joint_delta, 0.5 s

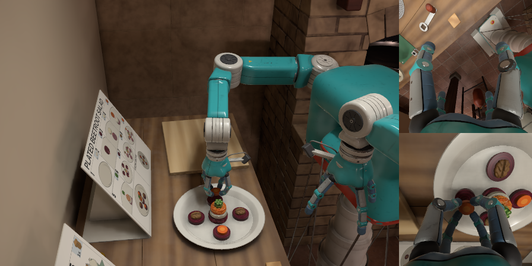R joints 91 34 -84 90 94 -79 35, 467 -72 58, -1 0 -100, 78 62 -1, 25, tips 0 -18 123, 20 0 123, 0 21 123, -18 0 123. L joints 105 87 -65 131 -55 98 -19, 299 274 277, 0 0 -100, 0 -100 0, 126, tips 0 73 123, 73 0 123, 0 -73 123, -73 0 123. Torso joints 376. Base. Camera 730 781 835, -20 -82 -54, -97 24 0

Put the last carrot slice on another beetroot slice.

R486495494492487511495485t500503499i496500499m500496499r504500498 B500500500
